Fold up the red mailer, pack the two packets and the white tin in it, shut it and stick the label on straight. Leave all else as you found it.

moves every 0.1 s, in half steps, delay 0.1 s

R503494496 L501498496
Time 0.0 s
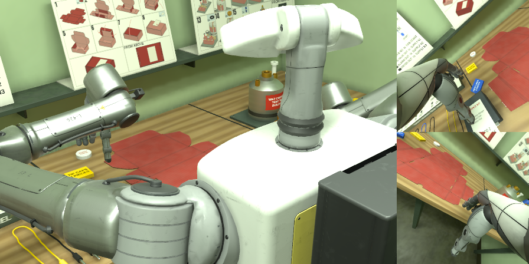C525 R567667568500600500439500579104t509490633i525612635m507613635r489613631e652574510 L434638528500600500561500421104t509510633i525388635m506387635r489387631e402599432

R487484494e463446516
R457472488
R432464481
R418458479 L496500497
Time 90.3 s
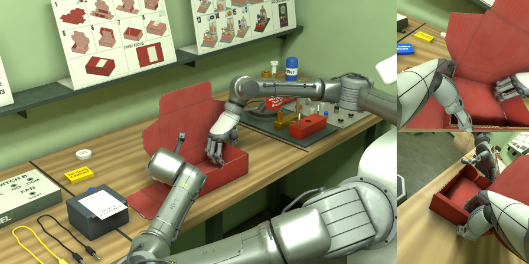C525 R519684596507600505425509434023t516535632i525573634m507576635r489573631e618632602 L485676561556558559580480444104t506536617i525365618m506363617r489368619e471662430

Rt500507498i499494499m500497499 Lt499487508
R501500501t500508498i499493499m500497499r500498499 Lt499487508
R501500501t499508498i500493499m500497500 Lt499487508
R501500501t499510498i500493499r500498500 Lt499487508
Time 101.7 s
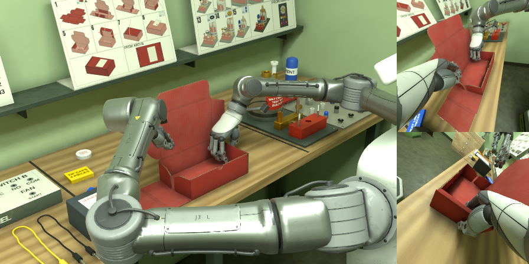C525 R519684598503600503425504434003t517542633i524562634m506562633r489562630e621633603 L477655539534594498495500400014t528408607i520377630m504378634r482367622e464629429

Rt503532484 Li501551500m503551447r506568447
Rt503532484 Li501524497m502513468r503523459
Rt503532484 Lt499506496i500506499m501501491r501503487
Rt503532484 Lt499504498i500505499m500500498r500501493
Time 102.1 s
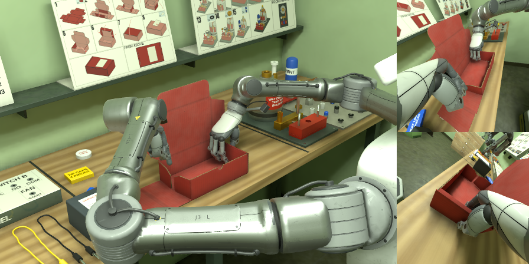C525 R519684598503600503425504434003t517542633i524562634m506562633r489562630e621633603 L476655539534594498495500400000t523448589i518442636m507453582r489457577e464629429

Rt503532484 L511500506503504500500i501506498
Rt503532484i498480490 L542502529518520504500
Rt503532484 L573504551534534506500e504536535
Rt503532484 L587506563541538507500i500501500e508550545
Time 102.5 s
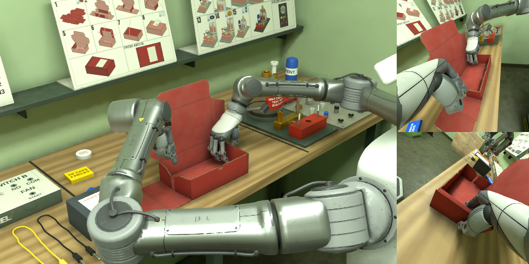C525 R519684597503600503425504434003t517542633i528561634m506562633r489562630e621633603 L482656543532595504485509402000t523452587i519449634m506453581r489457572e464631431

Rt503533483i493483492 L589506564541538507500e512560550
Rt504534483 L589506561542538506500i499500500e517562557
Rt504533483i493482492 L589508561542538506500e521560561
Rt504533483i495481491 L587508563542538506500
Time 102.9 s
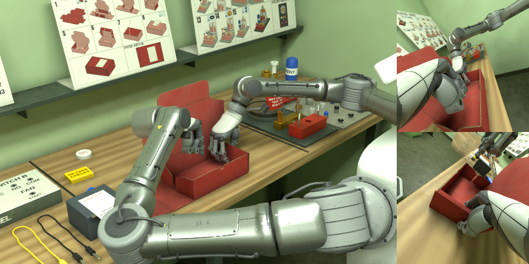C525 R519684598503600503425504434003t517542633i526561634m506562633r489562630e621633603 L501657558531592523457536417000t523452587i519449634m506453581r489457572e466642441

R501498499499500501500t504533484 L586510564537534506500
Rt504532484 L583516564523520503500
R501498499500500500500t504532483i500479490 L582518566
Rt503532483 L576518563
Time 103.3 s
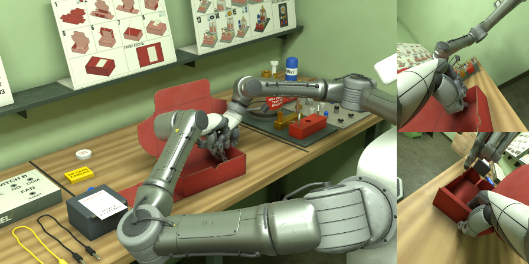C525 R519684598503600502425503434003t517542633i521562634m506561633r489560630e621633603 L519660573534587536440550437000t523452587i519449634m506453581r489457572e472653456

Rt503532483 L565520551
Rt503532484 L538526530
Rt503532484 L514530509
R501498496t503532484 L500524497
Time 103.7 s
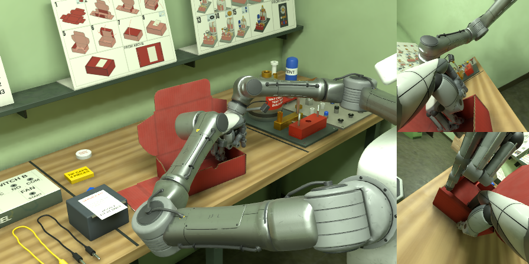C525 R520684598503600502425504434003t517542633i521562634m506561633r489560630e621633603 L531666583534587536440550437000t523452587i519449634m506453581r489457572e478656468

R501500496t503532484r500498500 L497514494
R501502499t503532484 L497510494
Rt503532484 L497510494
R501502499t503532484r500497499 L497510494
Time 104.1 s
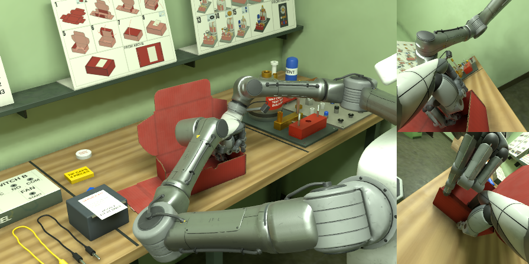C525 R520684597503600502425504434003t517542633i521562634m506561633r489560630e621633603 L530669582534587536441550437000t523452587i518448635m506453581r489457572e479659467

R501504499t502532484 L496512496i500501500
R501506499t502532484 L496516496e500502497
Rt502532484 L496518496i501505499
Rt502532484 L494516494i501505499
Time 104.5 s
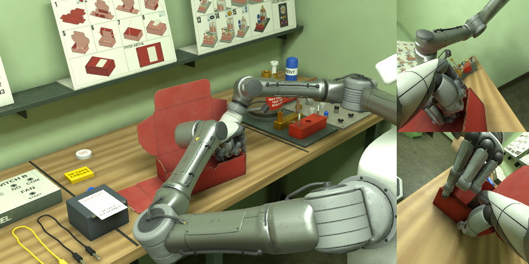C525 R520684597502600502425503434003t517542633i521562634m506561633r488559630e621633603 L530671582534586536441550437000t523452587i518442636m506453581r489457572e479659466

Rt502531484i501477489 L496510496i501506498
Rt502531484 Li501507498
Rt502531484 L497504497i501506498
Rt501531484r500499500 Li501507498
Rt501531484 Li501510497
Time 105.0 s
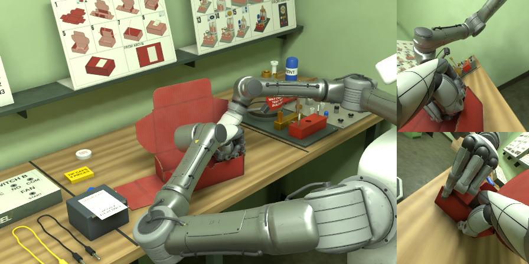C525 R520684597502600502425503434003t517543633i520562634m506561633r488558630e621633603 L529673581534587536441550437000t523452587i518443636m506453581r489457572e479660465

Rt501531484 Li501511496
Rt501531484 Lt500501500
Rt501531484 L497500497i502510497
Rt500531484 L500488500
Rt500531484 L503476500i502510496
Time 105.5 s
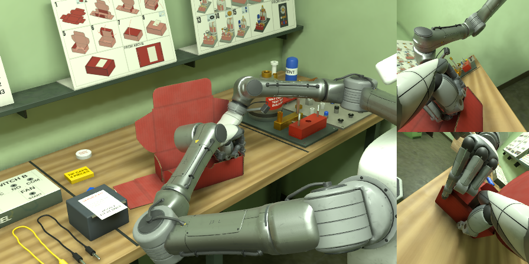C525 R520684597502600502425503434003t517543633i519563634m506561633r488558630e621633603 L529673582534587536440550437000t523452587i518446635m506453581r489457572e479660465

Rt500530485i502476489r500498499 L506468503i501506498
Rt500530485 L506470503t500499500i501506498
Rt500530485m500494497 L504482501i500502499
Rt499530485 Li499498501
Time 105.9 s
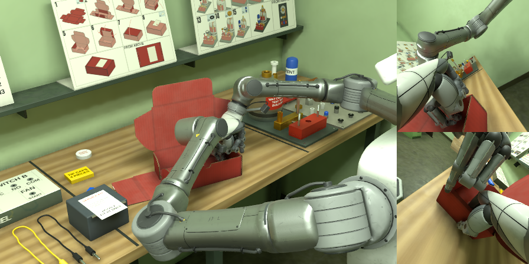C525 R519684597502600502425503434003t517543633i521563634m506560633r488557629e621633603 L530668582534587536441550437000t522453587i520454632m506453581r489457572e478657467

Rt499531484i499477489r500499500
Rt499530485
Rt499531485i497479491 Li500498501
Rt500533484i492487495r501495498
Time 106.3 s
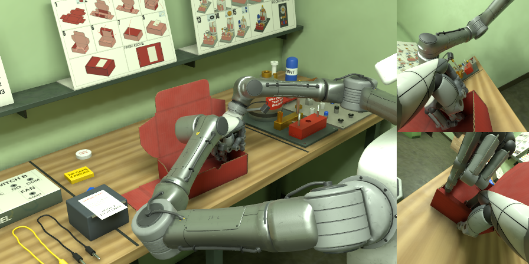C525 R519684598502600502425503434003t517541633i531559634m506560633r488560631e622633603 L530667582534587536441550437000t522453587i519452633m506453581r489457572e478657467

Rt500534483i491489495 Li499497501
Rt501534483i493486493
Rt500533484i496483492
Rt500532484i497481491
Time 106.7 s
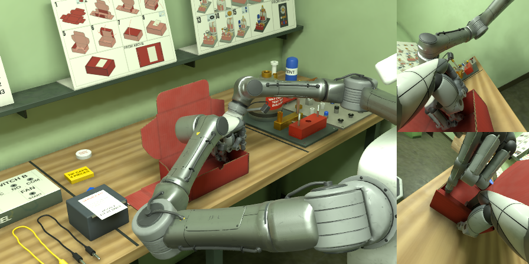C525 R520684597502600503425504434003t517542633i525561634m506561633r489560631e621633603 L530667582534587536441550437000t522452587i519449634m506453581r489457572e478657467

Rt500532485i496482492
Rt501532484i494483492 L500498497
Rt501533484
Rt501533484i496482491
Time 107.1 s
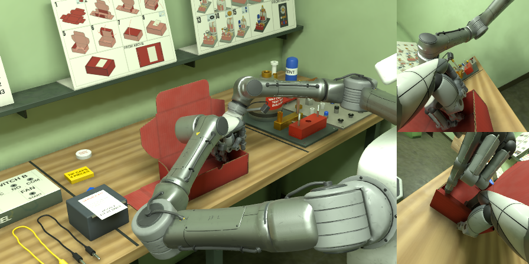C525 R520684597503600503425504434003t517541633i526561634m506561633r489560631e621633603 L530667582534587536441550437000t522452587i519449634m506453581r489457572e478657467

Rt501532484i497481491r500494498
Rt501532484
Rt501533484i494483492 L499502499
Rt501533484 L497508497
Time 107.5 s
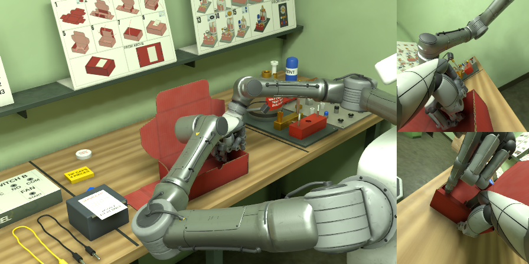C525 R519684597502600503425504434003t517541633i529560634m506561633r489560631e621633603 L530667582534587536441550437000t522452587i519449634m506453581r489457572e478657467

R501506499t501533484i495482491r500494497 L499512496
Rt501532484i497481491 L499512496
Rt502532484 L497514497
Rt502533484m500494497 L497518497
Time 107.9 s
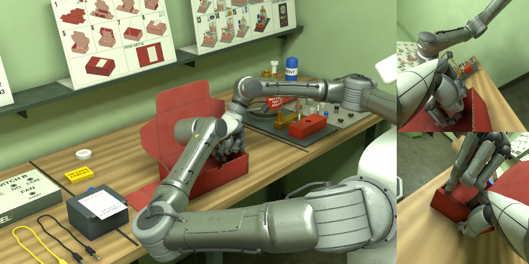C525 R520684597503600503425504433003t517541633i525561634m506561633r489560630e621633603 L529668582534587537441550437000t522452587i519448634m506453581r489457572e478658466

Rt502532484i500481491 L497522497
Rt502532484 L499528499
Rt501532484 L497532500i501504499
Rt501533484 L497536500i501506498
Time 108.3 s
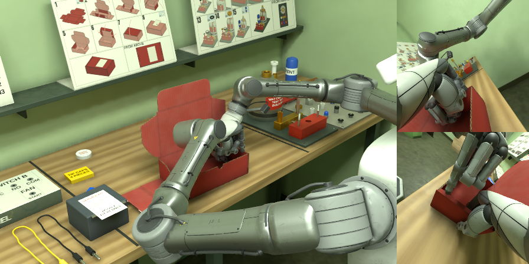C525 R520684597503600503426504433003t517541633i522561634m506561633r489560630e621633603 L529669581535586537441551438000t522452587i518444636m506453581r489457572e478659465

Rt501533484 L497536500i501507498
Rt501533484 Li501512496
Rt501533484m500495498r500495498 Li502518495
Rt502534484 Li503521494
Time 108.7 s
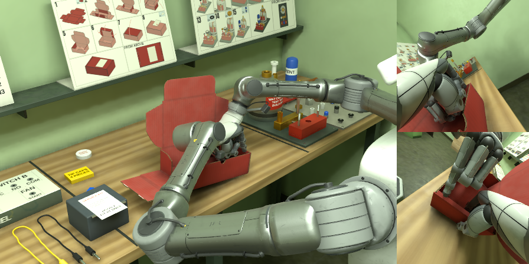C525 R520684598502600503425504434004t517541633i522560634m506561632r489559630e621633603 L529670581536585538441552438000t522452587i517434638m506453581r489457572e478660465

Rt502534484 Li503523493
Rt501534484 Li503523493
Rt501534483i500482492 Li503524492
Rt501534484 L497522506i504524492
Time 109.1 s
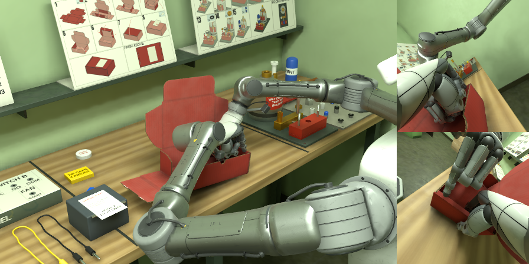C525 R520684598502600503425504434004t517541633i522560634m506561633r489560630e621633603 L529670581536585538441553439000t522452587i517437637m506453581r489457572e479661465

Rt501533484 L499514507490496504500i504523492
Rt501533483i496483492 L503506509i504523491
Rt501533484r500494497 L506498509491496506500
Rt501532484m500494497 L503496503i503516493
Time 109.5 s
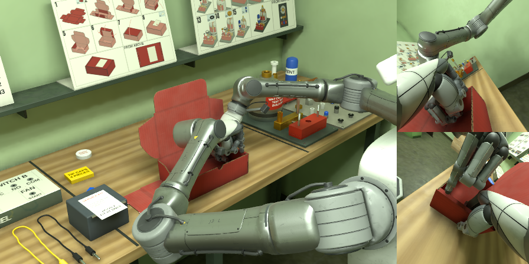C525 R519684598503600503425504434003t517541633i526561634m506561633r489560630e621633603 L529669582535586537441550437000t522452587i519449634m506453581r489457572e478659466

Rt501532484i496482491
Rt501532484i497481491 Li503513494
R501506499t501532484i498481491 Li500502499
Rt501532484 Li499495502
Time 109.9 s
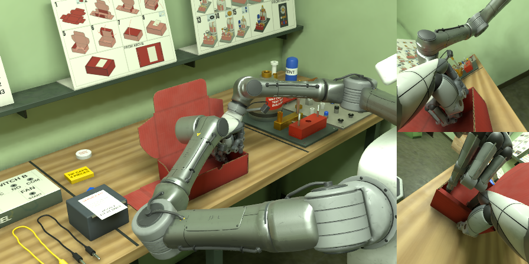C525 R519684597503600503425504433003t517542633i524561634m506561633r489560630e621633603 L529669582533588535441548435000t522454587i520456631m506453581r489457572e478657467

Rt501532484 Li499493503
Rt501532484 Li499494502
Rt501532484 Li499497501
Rt501532484 Li499497501
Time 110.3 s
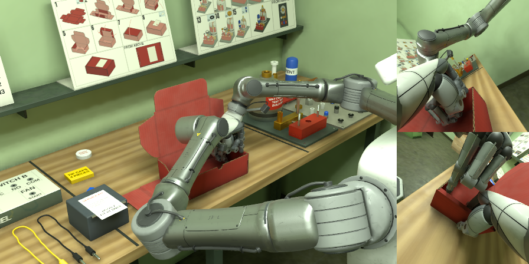C525 R520684597503600503425504433003t517542633i523561634m506561633r489560630e621633603 L529668582532588535441548435000t522453587i519452633m506453581r489457572e478657467

Rt501532484 L500502500
Rt501532484 L500508500i499496501
Rt501532484 L500512497501502499500i499495502
Rt501532484 L500516497
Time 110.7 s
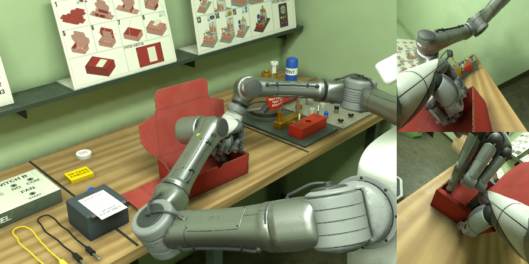C525 R520684598503600503426504433003t517542633i523561634m506561633r489560630e621633603 L529669582533588535441548435000t522453587i519451633m506453581r489457572e478657467

Rt501532484 L500518497i499495502
Rt501532484 L499524499500500500500i499496501
Rt501532484 L499528499
Rt501532484 L497530500i500499500
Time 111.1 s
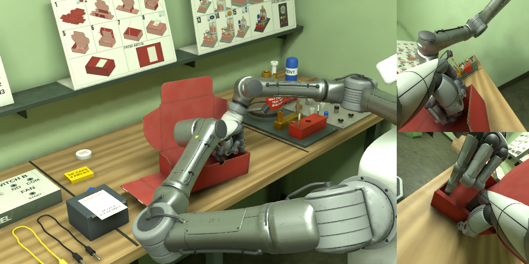C525 R520684598502600503425504433004t517541633i523561634m506561633r489560630e621633603 L529669581534587536441550437000t522452587i517442636m506453581r489457572e478658466

Rt502533484m500495498r500495498 L496532501499500501500i501504499
Rt502534483i499482492 L496534501499500501500i501509498
Rt502534483 Li501512497
Rt502534483i499483492 L499532501i501513497
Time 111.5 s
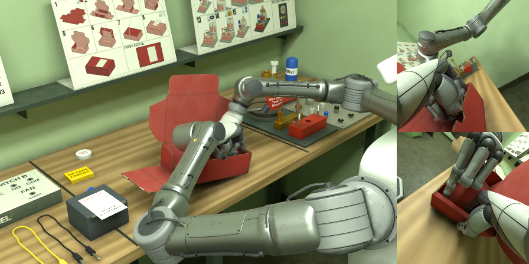C525 R520685598502600503425504434004t517540633i523560633m506560632r489559630e621633603 L529671581535586538441552438000t523452587i517434638m506453581r489457572e479660465

Rt502534483 Li501514496
Rt502534483 Li502516496
Rt502534483 Li502518495
Rt502534483i497484493 L499532504t500501500i503520494
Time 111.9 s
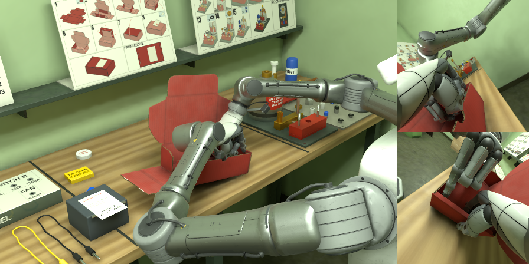C525 R520685598502600503425504434004t517540633i525560633m506560632r489559630e621633603 L529671581536585538441552438000t523452587i517435638m506453581r489457572e479661465

Rt502534483 Li503520494
Rt502534483 L499530504i503522493
Rt502534483i499483492 L500520506i504523493
Rt502534483 L501508507493498504500i504524492
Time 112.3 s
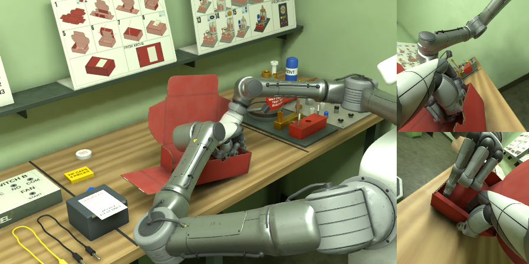C525 R520685598502600503425504434004t517540633i523560634m506561633r489559630e621633603 L529670581536585538441552438000t522453587i517437637m506453581r489457572e479661465

R500506497t502534483 L501498507491498506500i504522492
Rt502533484 L506494506i504520491
Rt502532485r500493497 L506496503
Rt502532485 Lt500499500i499496502
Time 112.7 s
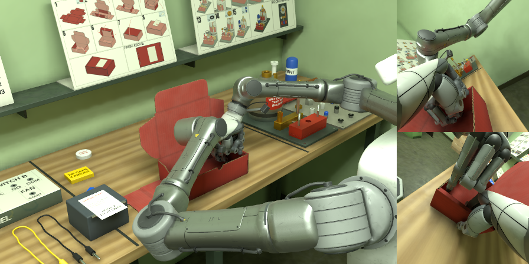C525 R519685598503600503425504434003t517542633i525561634m506562633r489561630e621633603 L529669583534587535441549436000t522453587i521461629m506453581r489457572e478658467

Rt502531485 Li498492504
Rt502532485 Li499493503
Rt502532485 Li499496501
Rt502532485 Li499495502
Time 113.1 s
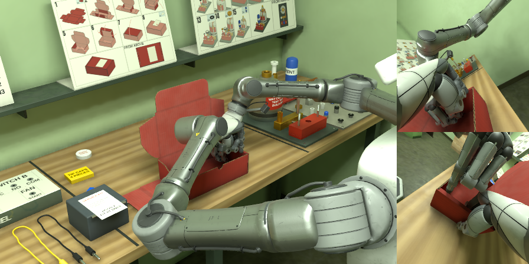C525 R520685598503600503425504434003t517542633i525561634m506562633r489561630e621633603 L529669583533588535441548436000t522453587i519453633m506453581r489457572e478657467

Rt502532485 Li499494502
Rt502532485 Li499494502
Rt502532484 L501496499
Rt502532484 L497480491503502500500
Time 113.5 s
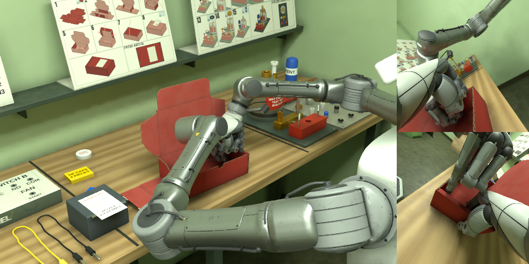C525 R520685598503600503425504434003t517542633i525561634m506562633r489561630e621633603 L529668582533588535440548436000t522453587i519451634m506453581r489457572e478657467

Rt502532484 L489462480504504499500e487482490
Rt502531484 L468458464i500499500
Rt502531484 L447462452
Rt502531485i496481492 L437464444500502500500
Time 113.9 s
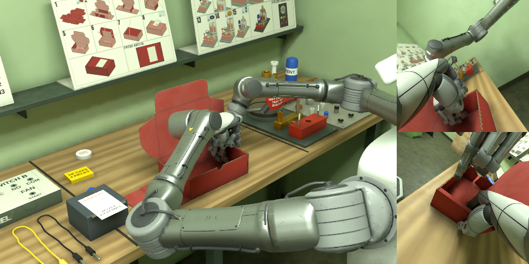C525 R520685598503600503425504434003t517542633i525561634m506562633r489561630e621633603 L524661577534587536440550438000t522452587i519450634m506453581r489457572e475654464

R503506500t502531485 L438466446i500498501
R514506511500498500500t502531485i498480491 L461480466
R527506527500496500500t502531485 L486494489
R534506534500496500500t502530485 L500500500
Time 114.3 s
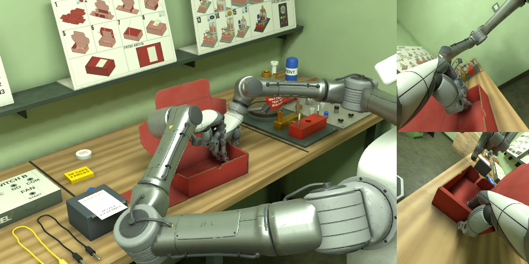C525 R521685599502600503426504433003t517542633i526562635m506562633r489560630e622633603 L514656568534587536439550438000t522452587i519449634m506453581r489457572e471651454

R537506534500496500500t502531485i494482491
R537506534499494499500t503531485r500492496
R534506531t503531485i495481491m500493497
R522506520501498499500t502530486i499478490r500494497e507496501
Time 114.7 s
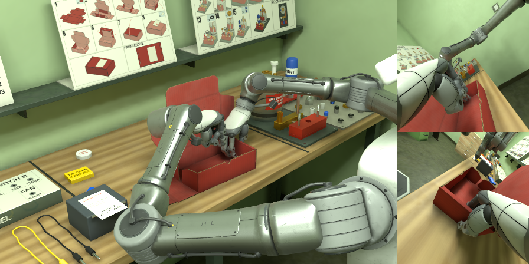C525 R528685606502600502429503430003t517543633i521563635m506562633r489559629e627633604 L514656569534587536439550438000t522452587i519449634m506453581r489457572e471651454

Rt502529486i500476489r500496498
Rt502529486r500497499
Rt502529486
Rt502530485i497477489
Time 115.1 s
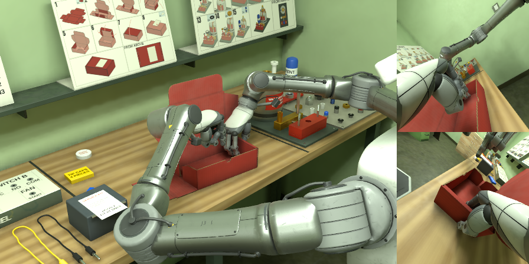C525 R530685608502600503429504430003t517543633i525563635m507561633r489558629e628632605 L514656569534587536439550438000t522452587i519449634m506453581r489457572e471651454

Rt502530485i496478490
R501504499500502500500t501525489i499482492m499495498r500497499 L486500494499500501500
R500502500499506501500t501522491m500496498 L460500488496498504500
R500502500499510501500t500511496i500490496m500498499r500498499 L442500484493498507500
